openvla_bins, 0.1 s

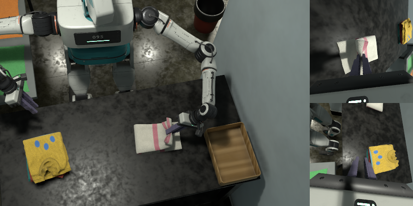R -551 25 1839, 36 53 77, 5 81 -58, 21. L 71 140 1938, -63 40 66, -76 -20 -61, 8. Base. Camera 1882, 7 -43 -90

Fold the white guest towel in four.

128 128 128 128 128 128 42 130 130 132 128 125 130 12 128 128 128
